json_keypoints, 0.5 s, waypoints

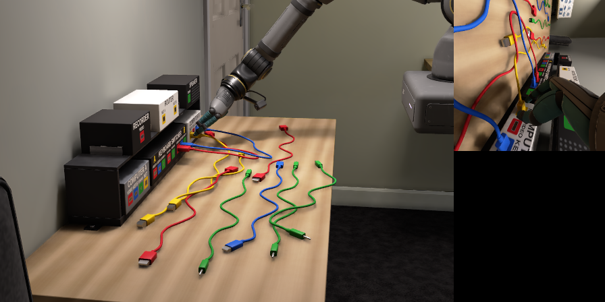R 641 -8 806, 68 -1 -73, 3 100 2, 11, tips 13 23 104, 13 56 105, 5 36 62. Base. Camera 320 1387 1165, 17 -95 -28, -98 -18 -1
{"arm": {"points": [558.8, -7.1, 893.6, 640.1, -23.9, 805.6, 641.1, 7.0, 806.1], "thumb": [13.2, 22.5, 104.4], "index": [12.9, 55.9, 105.3], "middle": [5.4, 36.2, 62.4]}, "base": [0.0, 0.0, 0.000]}

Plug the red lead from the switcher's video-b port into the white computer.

{"arm": {"points": [532.3, -15.0, 936.5, 607.3, -50.5, 847.9, 615.9, -15.2, 848.6], "thumb": [13.3, 18.8, 104.4], "index": [12.8, 59.6, 105.3], "middle": [5.3, 36.2, 62.5]}, "base": [0.1, 0.1, 0.000]}
